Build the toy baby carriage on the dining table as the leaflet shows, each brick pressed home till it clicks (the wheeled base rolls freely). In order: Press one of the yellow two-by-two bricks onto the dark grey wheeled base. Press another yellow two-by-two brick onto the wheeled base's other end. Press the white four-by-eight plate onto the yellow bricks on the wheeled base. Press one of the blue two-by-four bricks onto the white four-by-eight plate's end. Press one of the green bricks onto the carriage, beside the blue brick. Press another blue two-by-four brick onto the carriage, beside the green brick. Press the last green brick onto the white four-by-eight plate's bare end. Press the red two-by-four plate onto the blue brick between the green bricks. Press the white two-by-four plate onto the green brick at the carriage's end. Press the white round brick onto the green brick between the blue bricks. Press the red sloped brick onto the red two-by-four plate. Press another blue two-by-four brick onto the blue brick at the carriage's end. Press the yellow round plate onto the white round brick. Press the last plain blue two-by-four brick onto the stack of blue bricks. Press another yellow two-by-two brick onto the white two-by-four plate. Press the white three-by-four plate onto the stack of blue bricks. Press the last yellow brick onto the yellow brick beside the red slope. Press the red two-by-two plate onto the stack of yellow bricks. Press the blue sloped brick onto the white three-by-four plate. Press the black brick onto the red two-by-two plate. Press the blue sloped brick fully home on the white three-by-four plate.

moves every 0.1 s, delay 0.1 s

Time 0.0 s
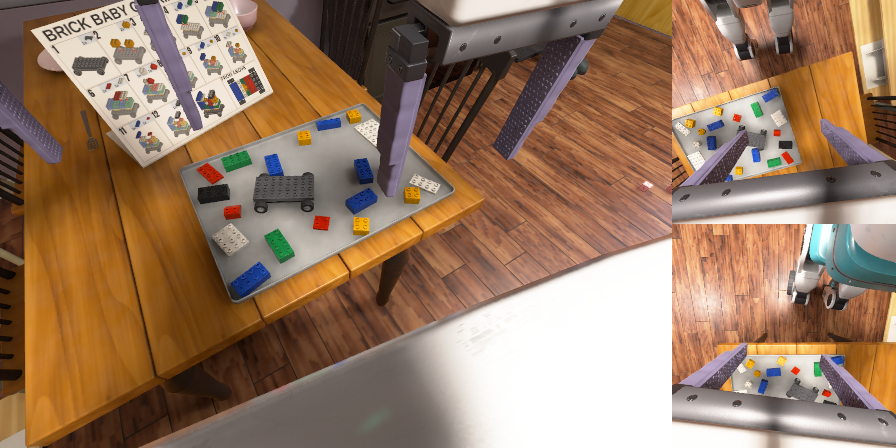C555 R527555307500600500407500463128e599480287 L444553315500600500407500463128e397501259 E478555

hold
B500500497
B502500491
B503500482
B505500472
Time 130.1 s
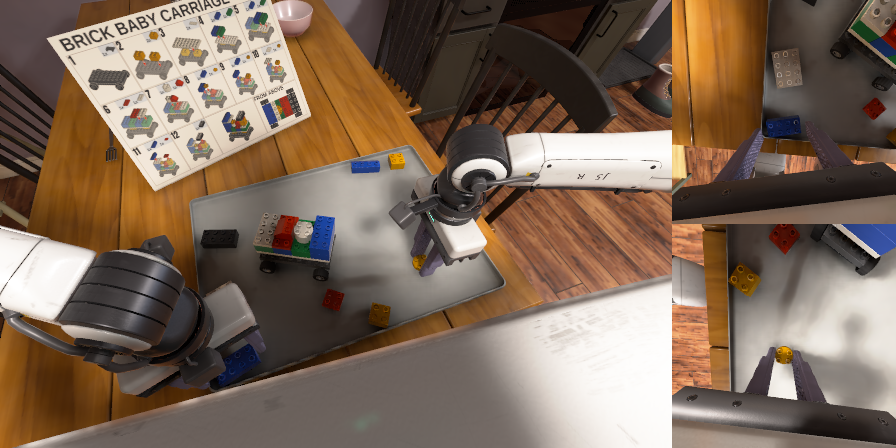C557 R539630313500600500474500597030e611549297 L461621269500600500584500555076e394518274 E486557

R497483500
R487474501500503500500
R475468502500506500500e480493519
R463468503500509499500e467493528
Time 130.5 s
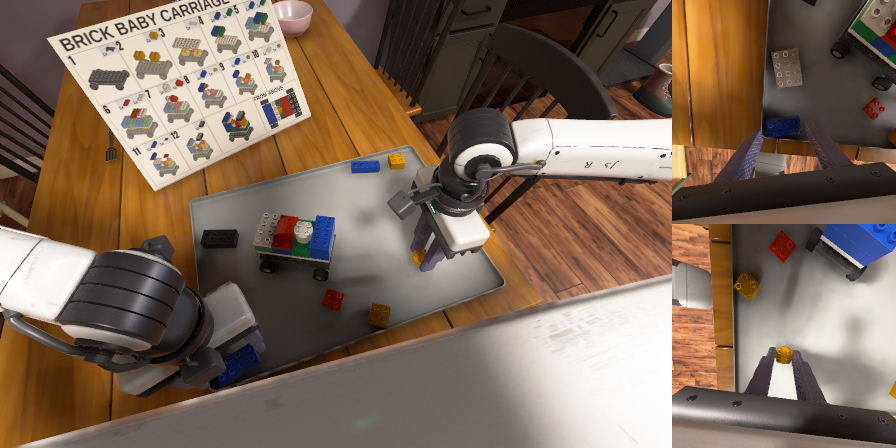C557 R536623314500600500476500597030e609548299 L460621269500600500584500555076e394518274 E486557

R455472504500510500500
R451473504500511500500
R451473504500511500500
R450476503500512500500
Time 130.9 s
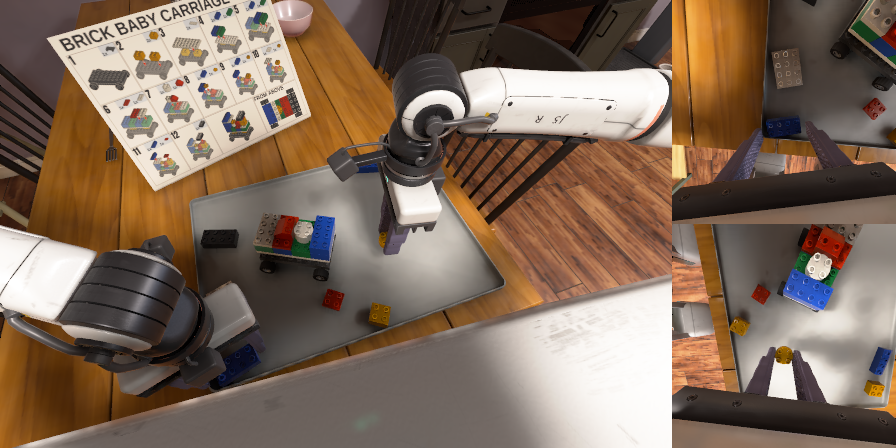C557 R515608315501600500493500600030e587545313 L461621269500600500584500555076e394518274 E486557

R449480504500512501500
R449486504500511501500
R453494503501510501500
R467504502501507501500
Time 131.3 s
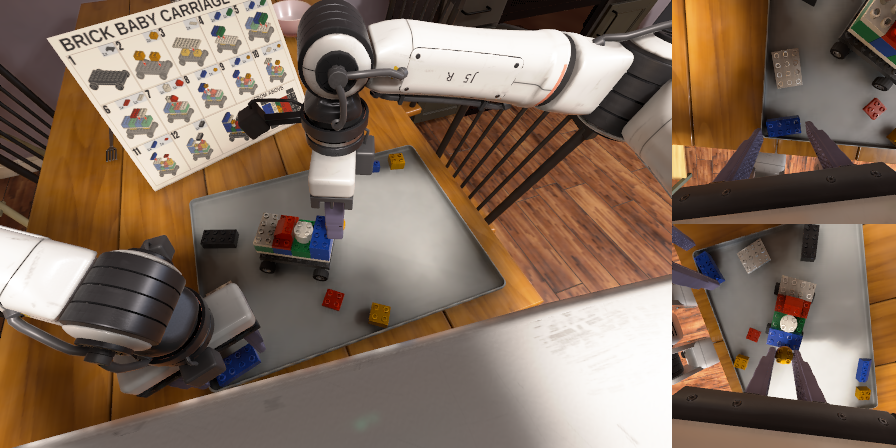C557 R496601317501600499508501600030e570543318 L461621269500600500584500555076e394518274 E486557

R483511502501504501500
R495509501
hold
R500501500500500500500
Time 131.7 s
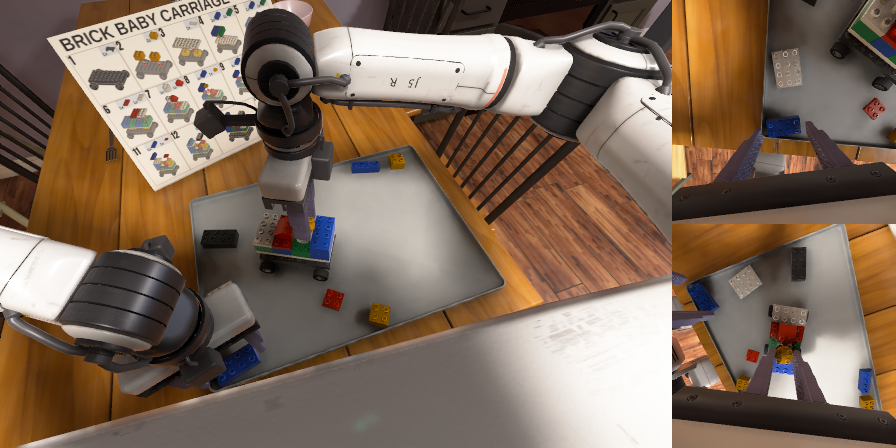C557 R486603317500600500515500599030e561544319 L461621269500600500584500555076e394518274 E486557

hold
hold
R500502501500498500500
R498503501500497500500
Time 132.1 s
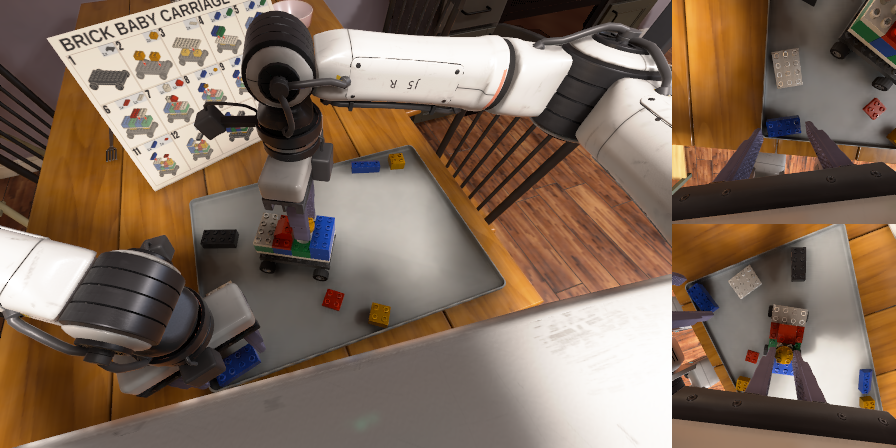C557 R486604317500600500515500599030e561544319 L461621269500600500584500555076e394518274 E486557

hold
R498501500
R499501500
R499501500
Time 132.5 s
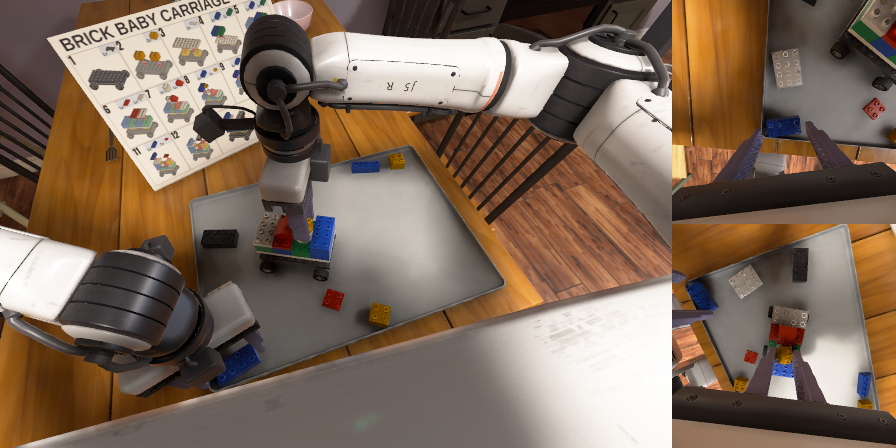C557 R486605318500600500513500599030e560545319 L461621269500600500584500555076e394518274 E486557

R499501500
R500502500
R500503500
R500504500
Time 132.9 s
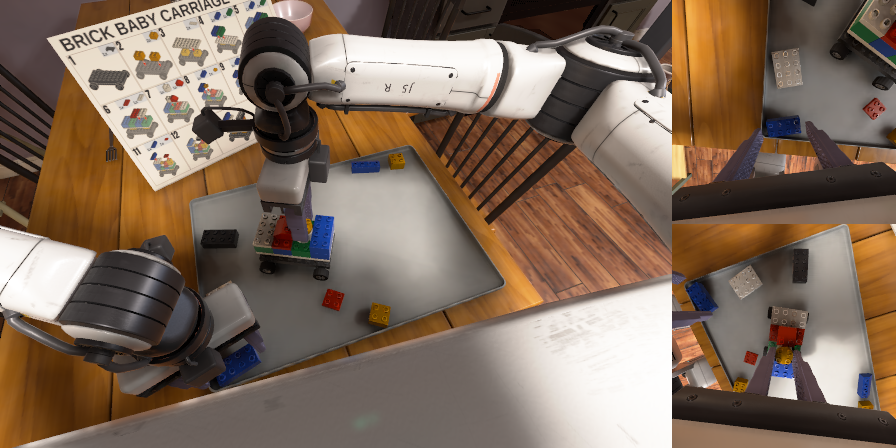C557 R485605318500600500513500599030e560545319 L461621269500600500584500555076e394518274 E486557

R501505500
R501507499499500499500
R501508499
R501508499
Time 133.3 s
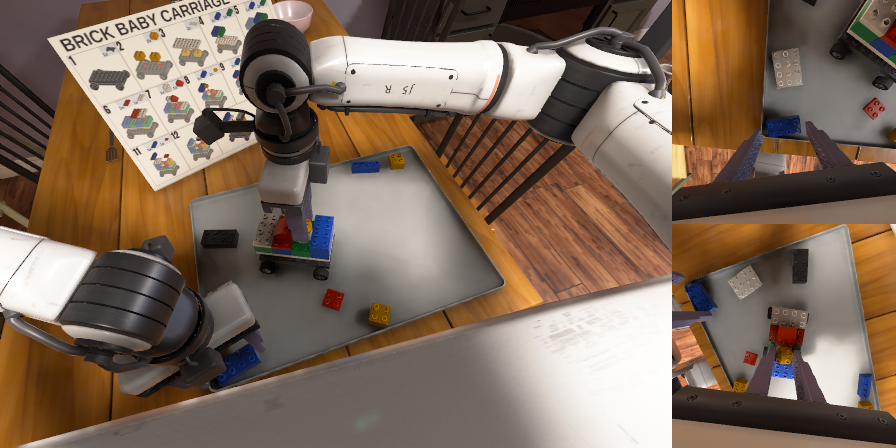C557 R485606318500600500513500599030e560545319 L460622270500600500584500555076e394518274 E486557

hold
hold
R501505500
R501503500500500500500
